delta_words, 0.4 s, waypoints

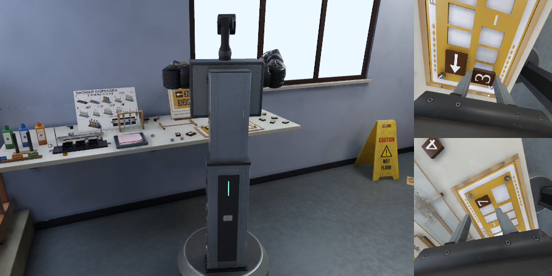R 269 524 2063, 0 100 0, 17 0 -99, 56. L 33 596 1897, -1 100 0, 37 0 -93, 47. Base. Camera 646, 0 34 94, 100 1 0

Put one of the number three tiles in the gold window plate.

R left 1 L right 4 down 12 cw 1 close 10 B500500500
